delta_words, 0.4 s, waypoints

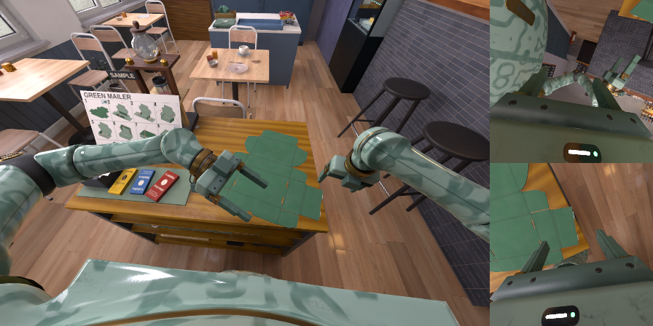R 297 460 266, 6 98 16, 93 0 -35, 90. L 22 340 159, 83 32 -46, 45 13 89, 85. Base. Head 6 53. Camera 1421, 0 80 61, 100 0 0

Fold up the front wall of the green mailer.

R left 45 down 4 away 29 tipaway 1 cw 2 tipright 1 L left 3 up 10 away 4 tipnear 10 ccw 8 tipright 4 B500500500
